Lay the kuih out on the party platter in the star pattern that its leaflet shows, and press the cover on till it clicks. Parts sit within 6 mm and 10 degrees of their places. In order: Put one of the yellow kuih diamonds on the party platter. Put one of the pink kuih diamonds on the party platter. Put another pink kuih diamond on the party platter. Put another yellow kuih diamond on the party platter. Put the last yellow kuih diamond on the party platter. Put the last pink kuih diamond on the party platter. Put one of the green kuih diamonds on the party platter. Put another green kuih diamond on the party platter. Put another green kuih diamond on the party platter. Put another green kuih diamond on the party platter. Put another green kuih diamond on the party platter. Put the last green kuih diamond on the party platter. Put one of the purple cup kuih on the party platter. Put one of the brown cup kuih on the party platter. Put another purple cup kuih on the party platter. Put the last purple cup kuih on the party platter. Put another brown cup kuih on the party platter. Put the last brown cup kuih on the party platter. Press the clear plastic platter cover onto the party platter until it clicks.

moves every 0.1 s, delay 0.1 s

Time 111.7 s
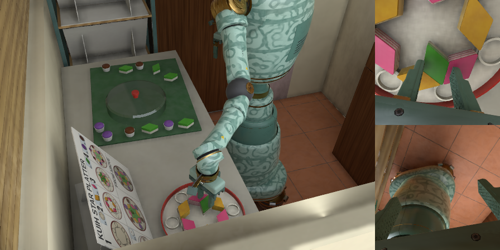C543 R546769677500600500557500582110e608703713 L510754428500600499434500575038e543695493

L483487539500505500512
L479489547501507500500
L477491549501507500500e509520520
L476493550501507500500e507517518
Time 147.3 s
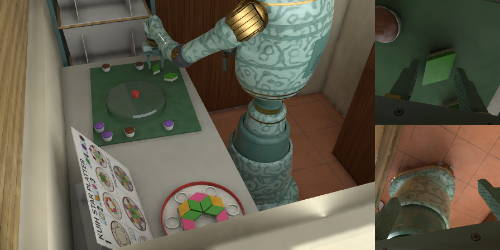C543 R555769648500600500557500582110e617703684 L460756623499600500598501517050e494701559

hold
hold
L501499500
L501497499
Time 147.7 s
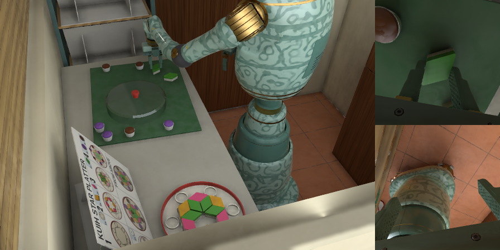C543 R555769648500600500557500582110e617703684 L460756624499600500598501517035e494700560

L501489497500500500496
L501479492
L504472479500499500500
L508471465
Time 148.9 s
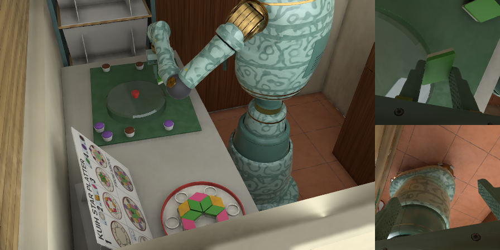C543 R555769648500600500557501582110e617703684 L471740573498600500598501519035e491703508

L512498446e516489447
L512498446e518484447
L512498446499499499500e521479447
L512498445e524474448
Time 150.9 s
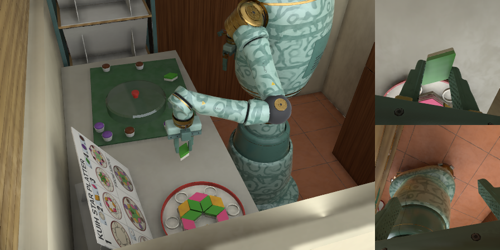C543 R555769648500600500557500582110e617703684 L495737458500600501598500521035e567690465

L513503446e503505504
L512504446e498504502
L512505446499499500500e494504501
L513506447e490504499
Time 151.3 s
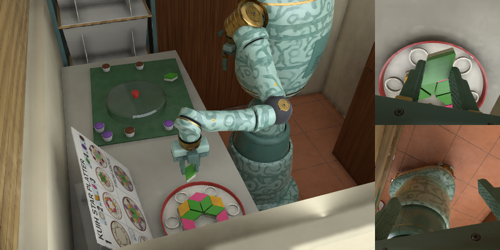C543 R555769648500600500557500582110e617703684 L499738438500600501598500521035e566692466

L513507447e486504498
L512510448
L511513451
L511516456
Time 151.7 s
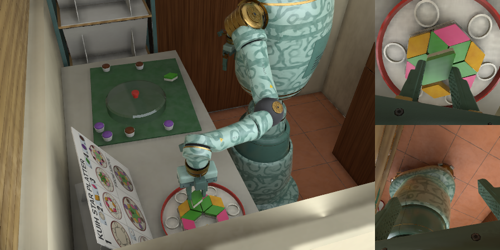C543 R555769648500600500557500582110e617703684 L504743416500600502598500521035e558692464

L508517471
L504517486
L502511495
L501504499
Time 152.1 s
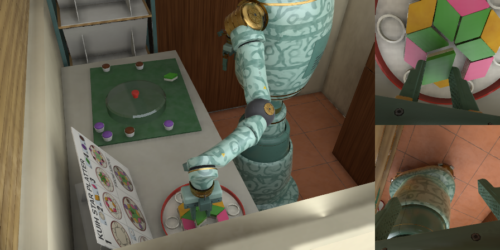C543 R555769648500600500557500582110e617703684 L506749408500600500598500521035e553693463

hold
hold
L501501500
L501502500
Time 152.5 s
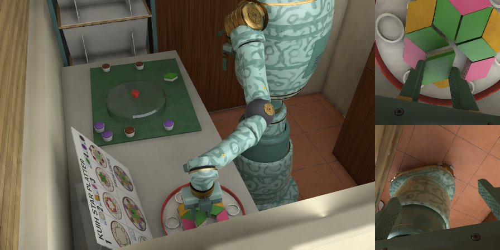C543 R555769648500600500557500582110e617703684 L506749408500600500598500521035e554693463

L501503500
L500505500
L500507499
L500508499
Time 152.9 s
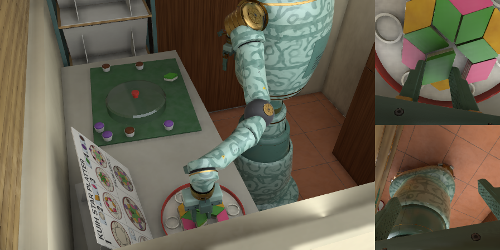C543 R555769648500600500557500582110e617703684 L506752408500600500598500521035e553693463

L500509499
L500509498
L499507498
L499504499
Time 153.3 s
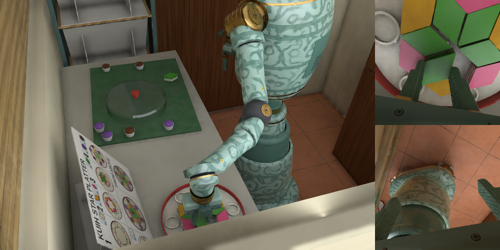C543 R555769648500600500557500582110e617703684 L506756407500600500598500521035e551694464

L500502499
hold
hold
L500500500500500500514
L500500500500500500503
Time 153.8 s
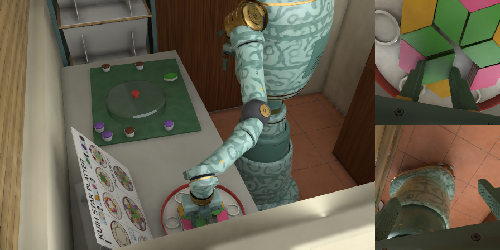C543 R555769648500600500557500582110e617703684 L506756407500600500598500522035e551694464

L500499501
L499496505
L499492511500501500500
L497491526500503500500
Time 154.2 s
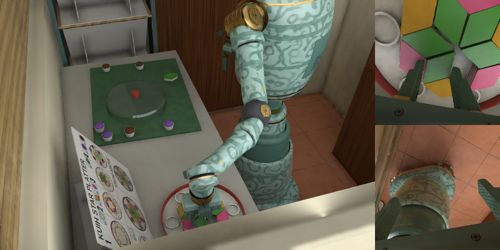C543 R555769648500600500557500582110e617703684 L505755409500600500598500521038e553695464

L495492540500505500512
L493493549500506500500e523513516
L492494554501507500500e520512516
L492496555501507500500
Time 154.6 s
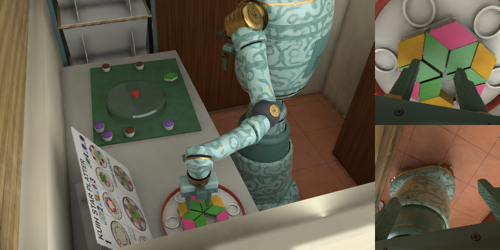C543 R555769648500600500557500582110e617703684 L503752426500600499599501514050e563700471

L492496555501507500500
L492496556502508500500
L492496556502508500500e509502506
L492496555501508499500e505503505
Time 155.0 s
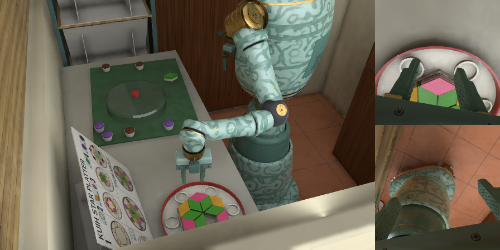C543 R555769648500600500557500582110e617703684 L500750450499600499600501502050e570702475

L492496555501508499500e502502503
L492496556501508500500e499502501
L492496555501509500500e495502499
L492496555502509500500e489502497
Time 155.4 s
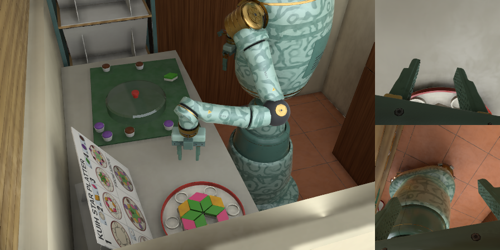C543 R555769648500600500557500582110e617703684 L497748474499600499600500490050e569703476

L492496555501509500500e484501495
L492497556501509500500e479502494
L492497556501509500500e472503494
L491497555501509499500e464505495
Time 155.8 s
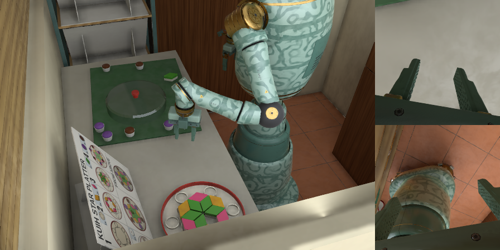C543 R555769648500600500557500582110e617703684 L494747497499600499597501477050e560704473

L491496555501509499500e457505497
L491496556501509500500e452505500
L492497556501509500500e448505505
L492497556501509500500e445505511
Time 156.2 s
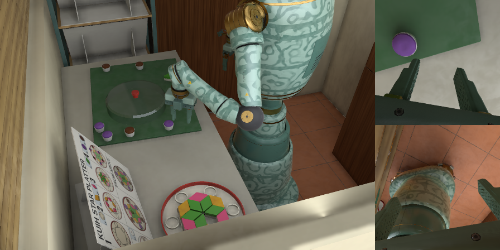C543 R555769648500600500557500582110e617703684 L491745521499600499593500464050e540706474

L492497555501509500500e445506519
L492497555501509500500
L491497556501509500500e445502530
L491498556501509500500e450503537
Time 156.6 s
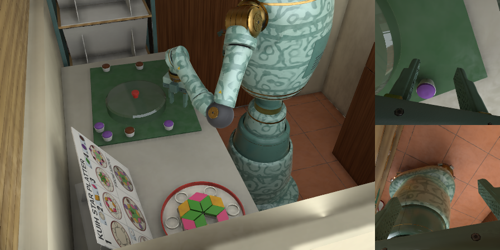C543 R555769648500600500557500582110e617703684 L487744548499600499587500451050e516708484

L492498555501508500500e456502542
L493499556501508500500e461500545
L492499556501508500500e468500548
L492500555501508500500e478503551
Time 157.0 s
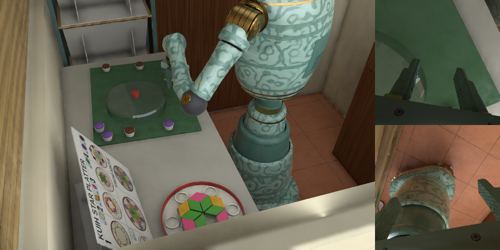C543 R555769648500600500557500582110e617703684 L484744569499600499581500442050e499708504

L492500555501508500500e481500551
L492502556501507500500
L492503555501507500500
L493504549501506501500
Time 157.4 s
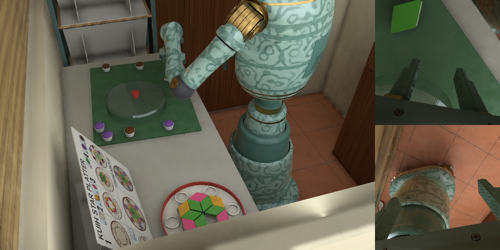C543 R555769648500600500557500582110e617703684 L481745593500600499574499433050e493709527

L494505541501505501500
L496509526
L497511512501501501500
L499507503
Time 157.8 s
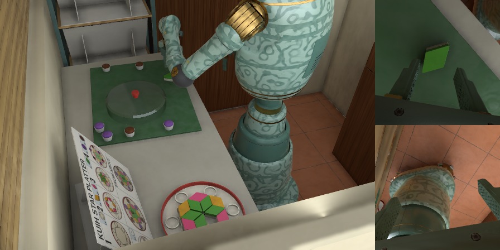C543 R555769648500600500557500582110e617703684 L479748607499600499570500429050e496709539

L500502500
hold
L499500500500500500500
hold
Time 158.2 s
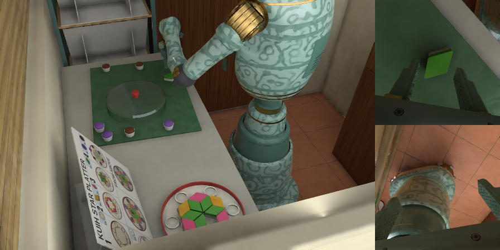C543 R555769648500600500557500582110e617703684 L479750608499600500570501429050e496710539

hold
L500507497
L499515495
L499515496e508507497
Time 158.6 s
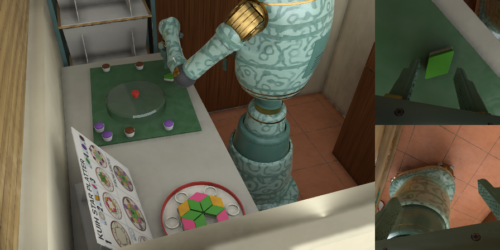C543 R555769648500600500557500582110e617703684 L479753607499600500570500428050e497711538

L499511499
L500506500
hold
hold
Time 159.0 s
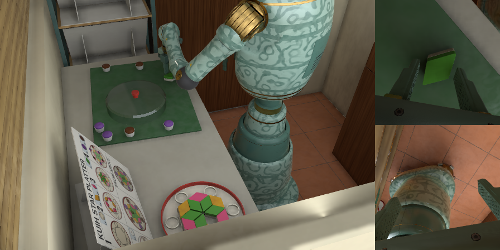C543 R555769648500600500557500582110e617703684 L478756607499600500570500428050e499712538

L500500500500499500482
hold
hold
hold
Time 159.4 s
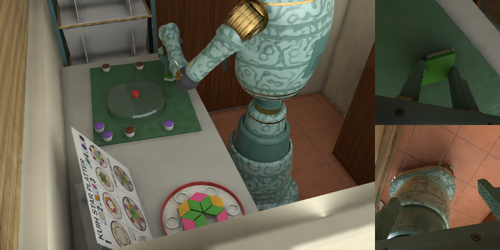C543 R555769648500600500557500582110e617703684 L478756607499600500571500429035e499712538

L501498499500500500497
L500489497500499500500
L497478493500496500500
L492471480500492500500
L488469466500490500500
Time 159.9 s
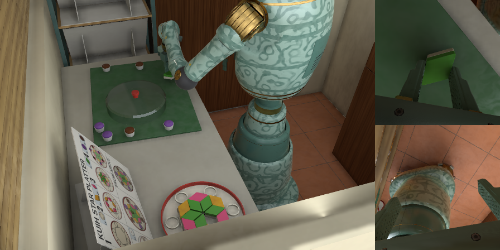C543 R555769648500600500557501582110e617703684 L477748603499600500575501434035e495710534

L485475456500488499500e484487460
L484484450499487499500e490488455
L485492447499486499500e496489452
L486496446499486499500e502489450
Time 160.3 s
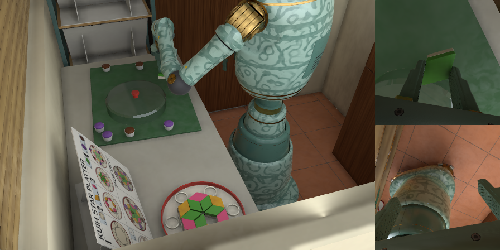C543 R555769648500600500557501582110e617703684 L471741585499600500585501447035e491705515

L488498445500486499500e506488451
L489498445500485500500e510486451
L491498445499484500500e512484452
L492498445499485500500e514481453
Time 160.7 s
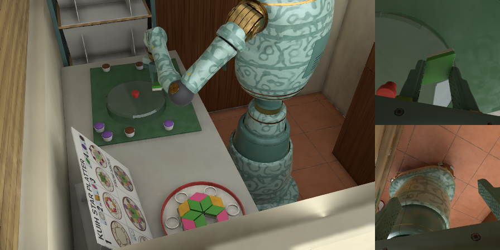C543 R555769648500600500557501582110e617703684 L466740562499600500594501466035e495699494

L494498445499485499500e517478454
L496497444500484499500e520475456
L499497444500484500500e524474458
L501497444499484500500e527476462
